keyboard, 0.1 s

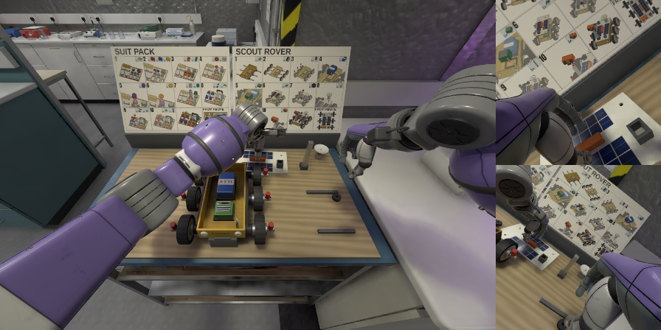R 230 292 292, 0 100 0, -2 0 100, 19, tips 15 24 124, 16 71 125, 7 44 74, -10 40 66. L 37 426 493, 3 100 -1, -11 0 -99, 32, tips 15 -23 125, 24 -70 126, 6 -70 126, -10 -40 66. Base. Head 0 45. Camera 1322, 0 70 71, 100 0 0

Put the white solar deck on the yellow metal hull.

L> f5 x11 thumb 0 -2 0 index 0 2 0 middle 0 2 0
